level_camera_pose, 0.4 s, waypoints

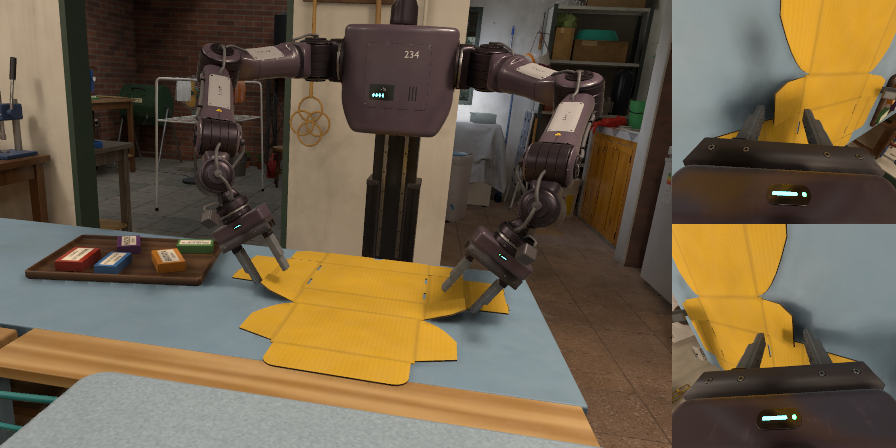R -109 362 953, 53 84 -11, -82 55 17, 55. L 249 362 876, -53 84 11, -82 -54 18, 55. Base. Camera 1200, 1 26 96, 100 -6 0
R473591488553584489418555517055 L562590469447584511418446518055 B500500500

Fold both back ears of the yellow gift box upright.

R478589487556582488420557516055 L557588470444582512420443517055
